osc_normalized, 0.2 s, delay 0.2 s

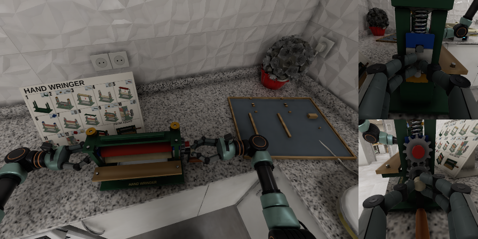R 456 -58 105, -6 100 -3, 100 6 0, 6, tips 0 -13 144, 12 10 145, -12 11 145. L 425 310 127, 9 -100 -1, -100 -9 0, 2, tips 0 10 145, 12 -10 146, -12 -10 146. Base. Head 0 49. Camera 131 1 657, 66 0 -75, 0 -100 0

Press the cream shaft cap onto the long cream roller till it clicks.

[0.006, -0.039, 0.000, 0.000, 0.000, 0.000, 1.00, 0.000, 0.000, 0.000, 0.000, 0.000, 0.000, 0.000, 0.000, 0.000, -0.004, 0.032, 0.000, 0.000, 0.000, 0.000, 0.94, 0.000, 0.000, 0.000, 0.000, 0.000, 0.000, 0.000, 0.000, 0.000, 0.000, 0.000, 0.000, 0.000, 0.000]
